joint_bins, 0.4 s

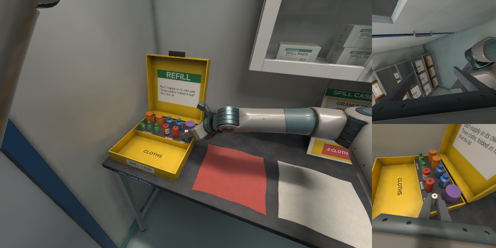R joints 88 37 -95 115 -127 47 48, 675 -23 64, 53 51 -68, 70 -72 0, 16. L joints 127 -5 5 92 10 99 74, 48 290 666, -63 24 -73, 63 -39 -67, 128. Torso joints 574. Base. Head -2 36. Camera 142 -4 515, 81 -3 -59, -4 -100 0

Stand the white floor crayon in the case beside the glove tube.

128 128 128 128 128 128 128 62 128 128 128 128 128 128 128 255 128 128 128 128 128 128
